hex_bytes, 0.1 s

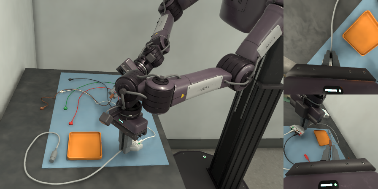R -33 442 764, -58 43 -69, -75 -62 25, 8. L 19 526 599, 2 100 0, -72 1 69, 7. Camera 566, 7 49 87, 99 -13 0

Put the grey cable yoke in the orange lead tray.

7DF8287DD7EC83674EFF47E884A7BF82A7C671AFFF
